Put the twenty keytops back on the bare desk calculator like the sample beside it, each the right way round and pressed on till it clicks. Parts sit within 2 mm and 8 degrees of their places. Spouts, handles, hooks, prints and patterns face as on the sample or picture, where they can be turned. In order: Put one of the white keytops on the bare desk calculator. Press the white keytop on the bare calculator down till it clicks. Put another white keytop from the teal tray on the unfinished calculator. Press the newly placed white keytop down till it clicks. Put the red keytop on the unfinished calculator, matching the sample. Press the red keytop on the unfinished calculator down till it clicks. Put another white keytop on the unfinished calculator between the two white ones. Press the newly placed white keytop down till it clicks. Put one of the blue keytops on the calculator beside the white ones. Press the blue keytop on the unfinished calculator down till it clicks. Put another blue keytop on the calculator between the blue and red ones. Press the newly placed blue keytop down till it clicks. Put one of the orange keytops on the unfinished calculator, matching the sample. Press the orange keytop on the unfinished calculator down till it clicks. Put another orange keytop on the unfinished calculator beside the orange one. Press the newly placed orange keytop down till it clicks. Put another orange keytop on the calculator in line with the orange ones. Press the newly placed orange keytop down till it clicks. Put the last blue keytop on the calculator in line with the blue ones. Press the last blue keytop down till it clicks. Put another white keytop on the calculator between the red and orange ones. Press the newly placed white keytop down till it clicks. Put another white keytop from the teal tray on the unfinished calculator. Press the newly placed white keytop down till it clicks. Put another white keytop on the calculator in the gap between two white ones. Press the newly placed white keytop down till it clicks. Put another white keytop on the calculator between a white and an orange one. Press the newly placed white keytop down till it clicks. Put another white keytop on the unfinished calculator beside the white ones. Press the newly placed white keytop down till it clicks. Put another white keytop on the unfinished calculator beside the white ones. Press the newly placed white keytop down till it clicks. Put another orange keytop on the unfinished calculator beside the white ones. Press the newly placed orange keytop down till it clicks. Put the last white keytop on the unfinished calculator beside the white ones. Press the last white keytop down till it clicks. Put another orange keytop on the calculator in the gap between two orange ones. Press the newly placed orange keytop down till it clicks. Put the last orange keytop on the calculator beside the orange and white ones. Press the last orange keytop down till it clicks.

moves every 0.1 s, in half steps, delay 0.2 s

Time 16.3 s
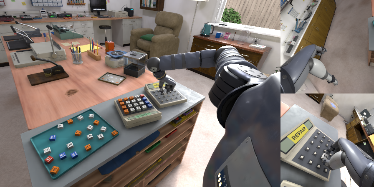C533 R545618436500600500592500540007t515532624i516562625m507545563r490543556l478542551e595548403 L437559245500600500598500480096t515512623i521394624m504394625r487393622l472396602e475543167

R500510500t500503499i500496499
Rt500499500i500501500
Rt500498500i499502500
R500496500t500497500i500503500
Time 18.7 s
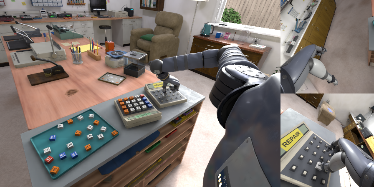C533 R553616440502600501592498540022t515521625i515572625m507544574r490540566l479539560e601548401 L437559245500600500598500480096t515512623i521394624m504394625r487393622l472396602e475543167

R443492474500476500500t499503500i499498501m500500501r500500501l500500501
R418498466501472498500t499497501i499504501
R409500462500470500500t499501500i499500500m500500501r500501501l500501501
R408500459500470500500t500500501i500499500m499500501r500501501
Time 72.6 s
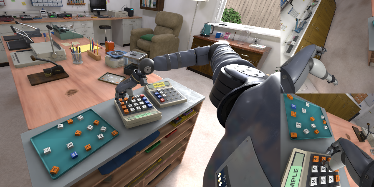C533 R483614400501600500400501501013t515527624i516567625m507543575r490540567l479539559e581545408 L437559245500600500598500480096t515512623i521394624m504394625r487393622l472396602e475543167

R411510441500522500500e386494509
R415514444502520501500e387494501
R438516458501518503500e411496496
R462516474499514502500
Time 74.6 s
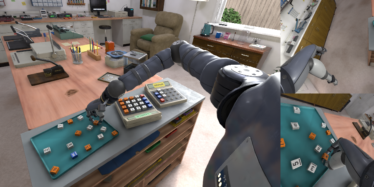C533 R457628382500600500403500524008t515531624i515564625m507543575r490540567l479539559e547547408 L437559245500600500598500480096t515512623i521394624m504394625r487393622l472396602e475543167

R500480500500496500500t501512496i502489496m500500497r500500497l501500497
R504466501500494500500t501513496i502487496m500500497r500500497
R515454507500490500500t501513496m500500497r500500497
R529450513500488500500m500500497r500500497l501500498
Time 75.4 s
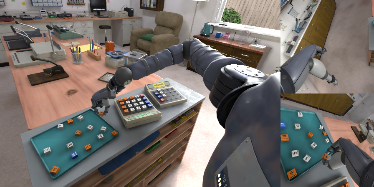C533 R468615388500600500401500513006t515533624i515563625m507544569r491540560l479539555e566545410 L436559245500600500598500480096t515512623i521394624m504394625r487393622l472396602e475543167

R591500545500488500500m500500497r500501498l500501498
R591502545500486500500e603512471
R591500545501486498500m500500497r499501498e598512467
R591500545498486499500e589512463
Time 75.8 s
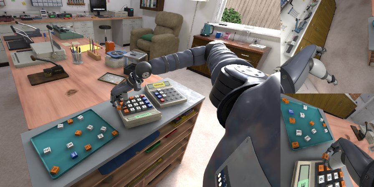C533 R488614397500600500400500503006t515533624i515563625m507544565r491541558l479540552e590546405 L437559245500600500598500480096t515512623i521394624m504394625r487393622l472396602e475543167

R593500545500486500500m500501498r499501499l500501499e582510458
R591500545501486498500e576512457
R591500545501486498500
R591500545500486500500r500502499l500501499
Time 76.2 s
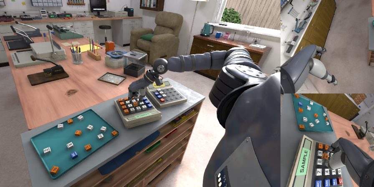C533 R510614408500600500400500492006t515533624i515563625m507545563r490541557l478541551e608549396 L437559245500600500598500480096t515512623i521394624m504394625r487393622l472396602e475543167

R591500545500486500500
R590500547501486498500e541518462
R590500547501486498500e533518466
R591500545500486500500e528516469
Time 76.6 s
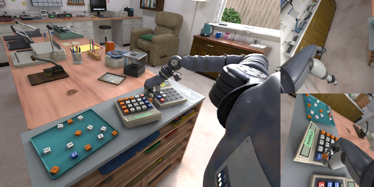C533 R528614417500600500401500484006t515533624i515563625m507545563r490543556l478542551e620552387 L437559245500600500598500480096t515512623i521394624m504394625r487393622l472396602e475543167

R591500545500488500500e523514474
R591500545501488498500
R591500545501486498500
R591500545501486498500
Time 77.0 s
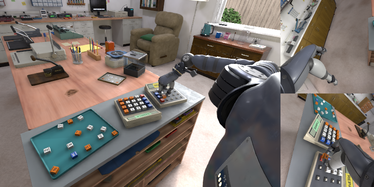C533 R548614427500600500403500475006t515533624i515563625m507545563r490543556l478542551e625555381 L437559245500600500598500480096t515512623i521394624m504394625r487393622l472396602e475543167

R591500545501486498500
R585500543500488500500
R563500532500490500500
R540500521501492498500
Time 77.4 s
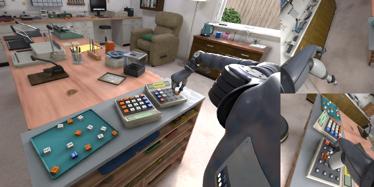C533 R569614437499600500407499464006t515533624i515563625m507545563r490543556l478542551e626556380 L437559245500600500598500480096t515512623i521394624m504394625r487393622l472396602e475543167

R518500510501494498500
hold
hold
R500512500
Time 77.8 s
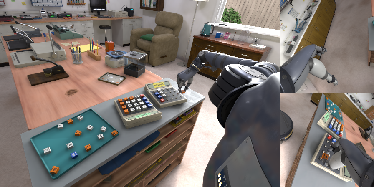C533 R573614439500600500408500461006t515533624i515563625m507545563r490543556l478542551e625556381 L437559245500600500598500480096t515512623i521394624m504394625r487393622l472396602e475543167

R500524500
R500528500
R499524502
R500520500500502500500
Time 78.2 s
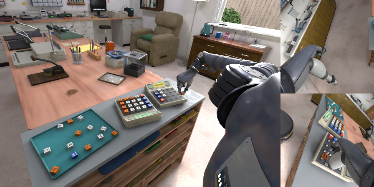C533 R572618439500600500408500461006t515533624i515563625m507545563r490543556l478542551e624557381 L437559245500600500598500480096t515512623i521394624m504394625r487393622l472396602e475543167

R500514500t501509497i501491497
R501510498t500503499i500497499
R500504500t500499500i500501500
Rt500498500i500502500
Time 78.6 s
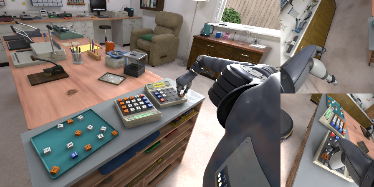C533 R572621439500600500408500462007t515532624i515564625m507545563r490543556l478542551e624558382 L437559245500600500598500480096t515512623i521394624m504394625r487393622l472396602e475543167

R500496500t500498500i500502500
R500488500
R498482499
R490480497496500505500t500498500m500499505r500499502l500499501
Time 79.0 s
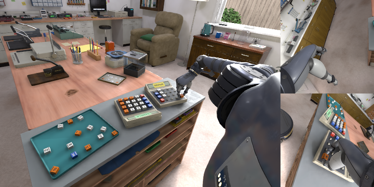C533 R572620439500600500408500462010t515530624i515566625m507545563r490543556l478542551e624558381 L437559245500600500598500480096t515512623i521394624m504394625r487393622l472396602e475543167

R481482494495500511500t500494500i500504500m500499506r500498506l501498505
R473486492494500513500t500486500i500512500m499501507r500498504l500498504
R472490489494500513500m499500506r500497504l501498506
R476496490497500510500m499500505r500498504
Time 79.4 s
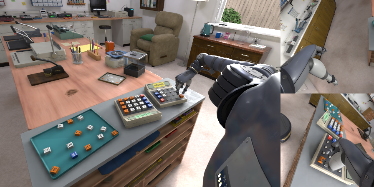C533 R569617438494600497408493462018t515524624i515570625m507544568r490541560l478540554e624559382 L437559245500600500598500480096t515512623i521394624m504394625r487393622l472396602e475543167

R483502493498500506500m500499504l501500504
R491510495l501500502
R496520499r500501502
R500528500l500500501
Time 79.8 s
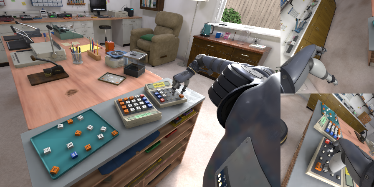C533 R565617436489599495408488462030t515516624i515578625m506543574r490539564l479539559e623561381 L437559245500600500598500480096t515512623i521394624m504394625r487393622l472396602e475543167

R502536501t500500501
R502540501
Rr500500501
R503524503
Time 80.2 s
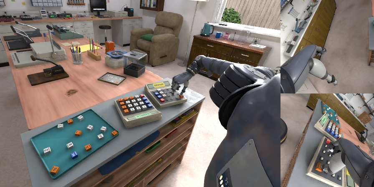C533 R564618436490599497408490462031t515514623i515578625m506543574r490540566l478539560e623561382 L437560244500600501598500480096t515512623i521394624m504394625r487393622l472396602e475543167

R503508503497500501500t500503501i500496500
R499492502502500492500t500511501i500489501
R496480499507498483500t500503500i500497500
R486474490506490487500t501508499i501493499m500500498r500501498l500500498
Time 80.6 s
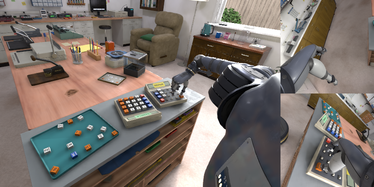C533 R564617436497600498408496461022t515521625i515572626m506543574r490540566l478539560e623559382 L437559245500600500598500480096t515512623i521394624m504394625r487393622l472396602e475544167

R474480475501482496500t501513497i502487497m500500497r500500497l501500497
R452492460500472500500t500503500i500496500m500500501r500500501l501500500
R433498446499466502500t499501501i499500501m500500502r500500502
R423500437499462502500t499499501i499501501m500500502r500500501
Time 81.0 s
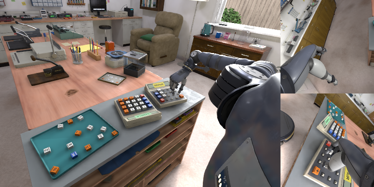C533 R559614431501600500413501450008t516530623i517563624m506543572r490540564l479539558e622555384 L437559245500600500598500480096t515512623i521394624m504394625r487393622l472396602e475543167

R421500432500462500500t500499501i499502501r500500501l500500501
R420500433498462499500r499500500
R422500434498464499500r499500500
R423500437499464502500r500500499e453496536
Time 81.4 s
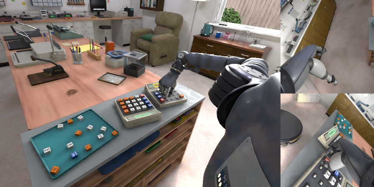C533 R542614417501600500431501428014t515527624i515567626m506543574r490540566l479539560e616554390 L437559245500600500598500480096t515512623i521394624m504394625r487393622l472396602e475543167

R424500435499464502500e446496538
R422500434500462500500r501500500e437490541
R422500434500462500500e426486542
R421500436499464502500e416482541
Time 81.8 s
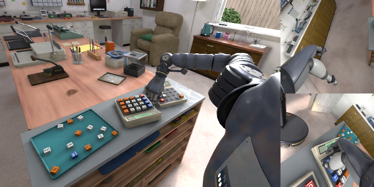C533 R525614403501600500454501411014t515526625i515568626m506543574r490540566l479539560e604552399 L437559245500600500598500480096t515512623i521394624m504394625r487393622l472396602e475543167

R421500436497464501500
R422500434498464499500
R422500434500464500500
R424500435499464502500
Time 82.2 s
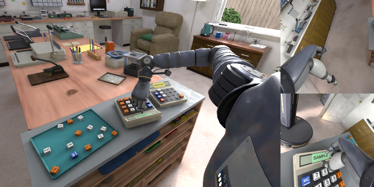C533 R508614389501600500480500402014t515526625i515568626m506543574r491540566l479539560e584547407 L437559245500600500598500480096t515512623i521394624m504394625r487393622l472396602e475543167

R423500437499462502500
R421500436500462500500
R422500434500464500500e376476489
R422498434499464502500e379478479
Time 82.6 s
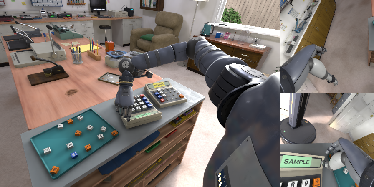C533 R491614375501600500508500400014t515526625i515568626m506543574r491540566l479539560e558542410 L437559245500600500598500480096t515512623i521394624m504394625r487393622l472396602e475543167

R422498434499464502500e378486469
R422502434500464500500e381496459
R424506435500462500500e386504450
R422512434499462502500e387506438
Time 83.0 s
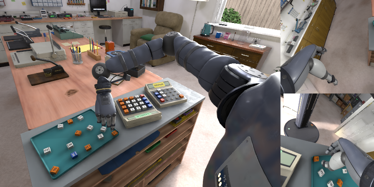C533 R474614361501600500535500406014t515526625i515568626m506543574r491540566l479539560e531539403 L437559245500600500598500480096t515512623i521394624m504394625r487393622l472396602e475543167

R425516437499464502500e394508430
R445516454500470500500
R467512471500476500500
R485508487499486502500
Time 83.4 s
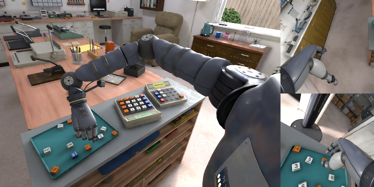C533 R458617348501600500558500419014t515526625i515568626m506543574r491540566l479539560e509541389 L436560245500600500598500480096t515512623i521394624m504394625r487393622l472396602e475544167

hold
hold
hold
R499514502
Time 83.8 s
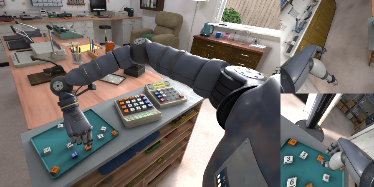C533 R456618346500600500563500423014t515526625i515568626m506543574r491540566l479539560e506542387 L437559245500600500598500480096t515512623i521394624m504394625r487393622l472396602e475544167

R499526504
R501534504
R499534502
R500530500
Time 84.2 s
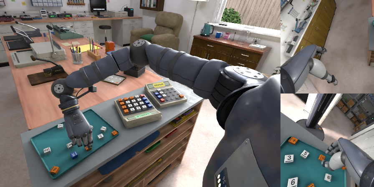C533 R456624347500600500563500422014t515526625i515568626m506543574r491540566l479539560e506545386 L437559245500600500598500480096t515512623i521394624m504394625r487393622l472396602e475544167

R500520500t500505500i500494500
R500510500t500506500
R500504500t500506500i501493500
Rt500506500i501493500
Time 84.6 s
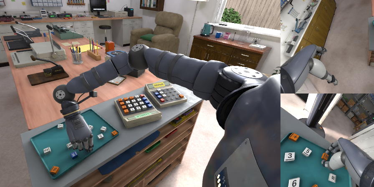C533 R456628347500600500563500422008t515530625i515563626m506543574r491540566l479539560e505548385 L437559245500600500598500480096t515512623i521394624m504394625r487393622l472396602e475544167

Rt500505498i501493498l500500499
R501498503t501511497i502488496m500500497r500500497l500500498
R501492503501502498500t501515495i502484494l501500497
R500478500500510500500t501516495i502486495m500500497e508482509
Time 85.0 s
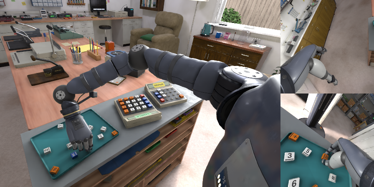C533 R456627347500600500563500422007t515530625i516561626m506543573r491540565l479539558e505548386 L437559245500600500598500480096t515512623i521394624m504394625r487393622l472396602e475544167

R502466501500518500500t501517495i502485495m500500497r500500497l501501497e518472516
R512456508500526500500m500500497
R523450520500532500500t502516495m500500497r499500497l500500498
R548458540500534500500m500500497r499500497l500500498
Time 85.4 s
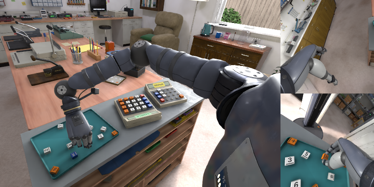C533 R457621348500600500553500415006t515531625i515561626m506544570r491540562l479540555e509543389 L437559245500600500598500480096t515512623i521394624m504394625r487393622l472396602e475543167

R568468557500534500500
R579482564500534500500m500500497r500501497l500500498e609484559
R581494565500534500500
R579500564498534499500m500500497l500501498
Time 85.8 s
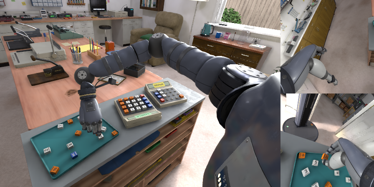C533 R472614361500600500527500404006t515531625i515561626m507544566r490540558l479540553e529538402 L437559245500600500598500480096t515512623i521394624m504394625r487393622l472396602e475544167

R579500564499534497500
R579500564501534498500m500501498r500501499
R579500564500534500500e622516511
R579500564500534500500
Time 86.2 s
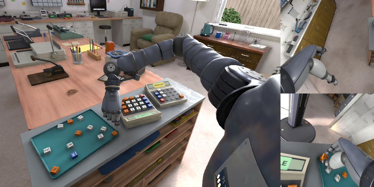C533 R487614373500600500504500400006t515531625i515561626m507544564r490541557l478541552e556542409 L437559245500600500598500480096t515512623i521394624m504394625r487393622l472396602e475544167

R579500564501534498500r500501499l500501499
R579500564501534498500
R579498564500534500500
R579500564500534500500
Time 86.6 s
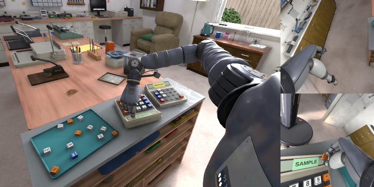C533 R507614388500600500475500403007t515531625i515561626m507545563r490542556l478542551e582547408 L437559245500600500598500480096t515512623i521394624m504394625r487393622l472396602e475543167

R579500564501534498500e591530461
R579500564501534498500
R577500563501534498500
R579500564501534498500
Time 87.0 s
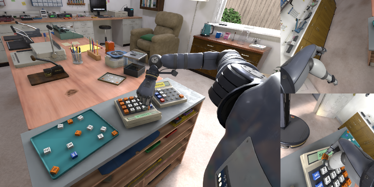C533 R524614402500600499451499413007t515531625i515561626m507545563r490542556l478542551e603553399 L437559245500600500598500480096t515512623i521394624m504394625r487393622l472396602e475543167

R579498564502534501500
R579500564502534501500e550512459
R579500564501534498500e540512464
R577500563501534498500
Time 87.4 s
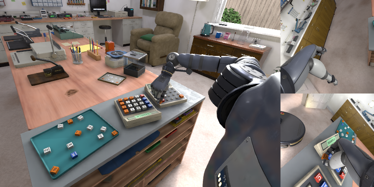C533 R539614414500600500432500426007t515531625i515561626m507545563r490542556l478542551e616556390 L437559245500600500598500480096t515512623i521394624m504394625r487393622l472396602e475543167

R577500563501534498500
R579500564500534500500
R575500563500532500500
R557500547501528498500
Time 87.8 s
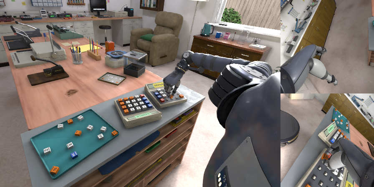C533 R556614428500600500416500446007t515531625i515561626m507545563r490542556l478542551e622557384 L437559245500600500598500480096t515512623i521394624m504394625r487393622l472396602e475543167

R533500529503522499500
R513500512502514501500
R504498501500504500500
hold
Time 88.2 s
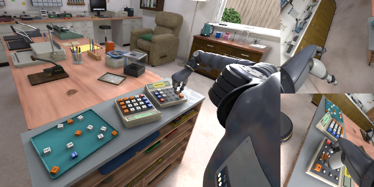C533 R565614436500600500408500461007t515531625i515561626m507545563r490542556l478542551e624557381 L437559245500600500598500480096t515512623i521394624m504394625r487393622l472396602e475543167

hold
R496514499505500491500
R492526498508500481500
R492526498509500478500
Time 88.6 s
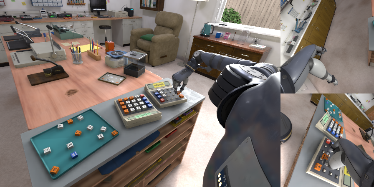C533 R565615435502600501408503461007t515531625i515561626m507545563r490542556l478542551e624556381 L437559245500600500598500480096t515512623i521394624m504394625r487393622l472396602e475543167

R494520498508500481500
R498516499505500489500
R500512500t502512497i502488497r500501500
R500508500t501504499i501496499
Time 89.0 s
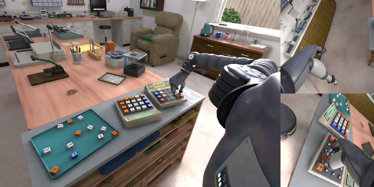C533 R564620435516599507409517461007t515531625i515561626m507545563r490542556l478542551e623553383 L437559245500600500598500480096t515512623i521394624m504394625r487393622l472396602e475543167

R498504499t500499500i500501500r500499500
Rt500498500i500502500r500499500
Rt499497500i499503500
Rt500496500i500504500
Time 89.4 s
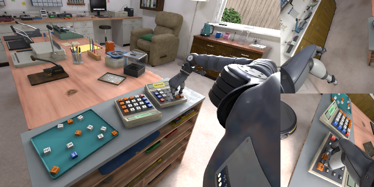C533 R564621435516599507409517462010t516530625i515563626m507545563r490542556l478542551e623554384 L437559245500600500598500480096t515512623i521394624m504394625r487393622l472396602e475543167

Rt500496500i500504499m500499505r500499502l500498504
Rm500499504r500499506l500499503
Rm500499508l501498506
Rl501499503
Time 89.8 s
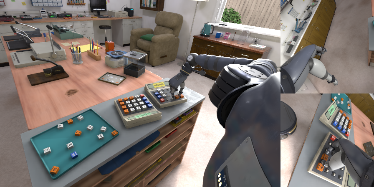C533 R564621435516599507409517461013t515527624i515567625m507544566r491541558l478540553e623554384 L437559245500600500598500480096t515512623i521394624m504394625r487393622l472396602e475543167

Ri500499500m500501504r500500502l500500502
R504494501498500506500m500500502r500500502l500500502
R506486502493500515500t499497500m500500502
R502482501491500522500r499500502
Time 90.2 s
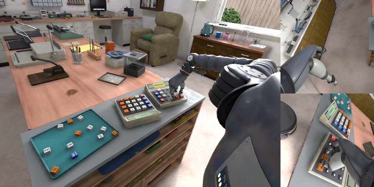C533 R564620435514599506409515461014t515527624i515568625m507544572r491541563l478540556e623554383 L437559245500600500598500480096t515512623i521394624m504394625r487393622l472396602e475543167

R492484500490500524500m499500502r499500502l500500502
R482488497490500524500t500492500i500509500
R473490492490500520500t500491500i499511500r500500502
R474494490493500515500
